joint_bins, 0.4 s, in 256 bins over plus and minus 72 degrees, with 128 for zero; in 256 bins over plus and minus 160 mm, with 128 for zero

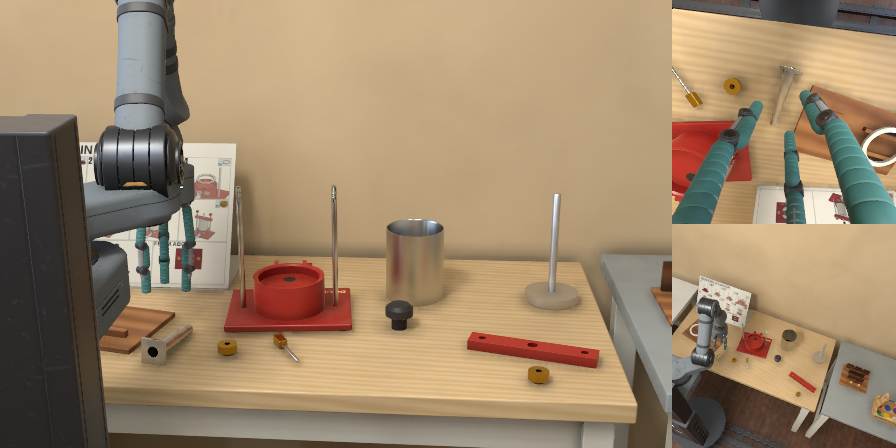R joints 45 -53 28 134 -2 29 -52, 404 -66 124, -12 2 -99, -74 67 10, 60. Torso joints 813. Base. Camera -1083 -510 723, 95 10 -31, 10 -100 -1

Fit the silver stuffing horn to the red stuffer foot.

127 128 131 127 130 126 129 120 128 128 128 128
